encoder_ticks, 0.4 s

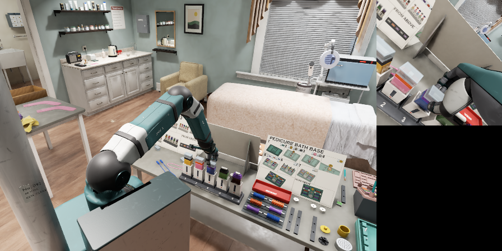R joints 75 65 83 -5 -1, 240 -627 181, -2 0 -100, 27 -96 -1, 29, tips 15 25 124, 21 69 125, 4 70 125. Torso joints 904. Base. Camera -433 158 958, 66 -59 -46, -66 -75 1
2904,2793,2996,1988,2032,29,15,25,124,21,69,125,4,70,125,904,0,0,2048

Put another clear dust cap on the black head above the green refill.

2904,2788,2999,1989,2032,38,15,21,124,21,73,125,4,74,125,904,0,0,2048
